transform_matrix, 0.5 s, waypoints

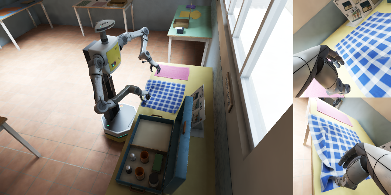R 473 -109 80, 1 0 -100, 52 85 0, 33, tips 15 26 134, 25 75 136, 6 76 135, -11 76 131. L 433 299 127, 3 0 -100, -100 3 -3, 59, tips 12 -13 134, 24 -88 135, 6 -88 135, -12 -89 131. Base. Camera 1010 -1189 1326, -30 63 -71, 92 38 -5
right matrix: -0.851 0.524 0.009 0.473 0.524 0.851 0.000 -0.109 -0.008 0.005 -1.000 0.080; gripper: 0.033; thumb: 0.015 0.026 0.134; index: 0.025 0.075 0.136; middle: 0.006 0.076 0.135; ring: -0.011 0.076 0.131
left matrix: -0.035 -0.999 0.034 0.433 -0.999 0.035 -0.003 0.299 0.002 -0.034 -0.999 0.127; gripper: 0.059; thumb: 0.012 -0.013 0.134; index: 0.024 -0.088 0.135; middle: 0.006 -0.088 0.135; ring: -0.012 -0.089 0.131
base: 0.000 0.000 0.000

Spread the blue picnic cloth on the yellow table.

right matrix: -0.972 0.234 0.001 0.478 0.234 0.972 -0.005 -0.109 -0.002 -0.004 -1.000 0.050; gripper: 0.034; thumb: 0.014 0.026 0.134; index: 0.025 0.075 0.135; ring: -0.011 0.076 0.132
left matrix: -0.035 -0.999 0.034 0.433 -0.999 0.035 -0.004 0.300 0.002 -0.035 -0.999 0.127; middle: 0.006 -0.089 0.135
